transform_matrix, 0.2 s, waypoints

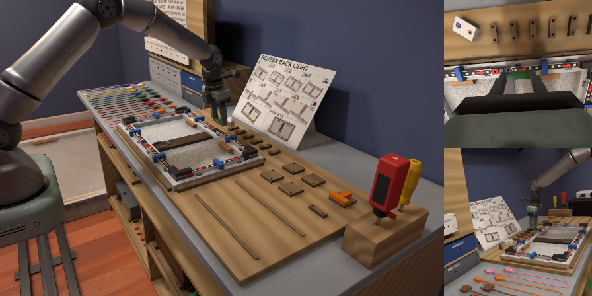R 687 70 98, 16 0 -99, 0 -100 0, 50. Camera 133 -839 502, 47 76 -44, 85 -53 0
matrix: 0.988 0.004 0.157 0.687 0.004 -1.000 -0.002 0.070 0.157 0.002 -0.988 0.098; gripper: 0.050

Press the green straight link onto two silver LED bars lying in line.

matrix: 0.987 0.005 0.158 0.689 0.005 -1.000 0.000 0.102 0.158 0.000 -0.987 0.091; gripper: 0.040
